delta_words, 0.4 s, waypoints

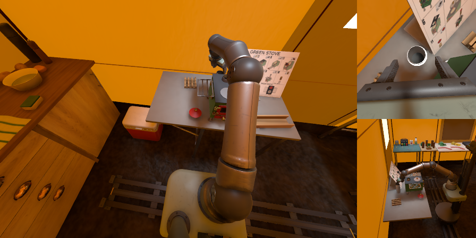R 279 489 752, 39 87 31, 61 0 -79, 83. Base. Camera 668, 0 82 57, 100 0 0

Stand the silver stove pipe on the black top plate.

R right 18 down 41 away 12 tipaway 0 B500500500
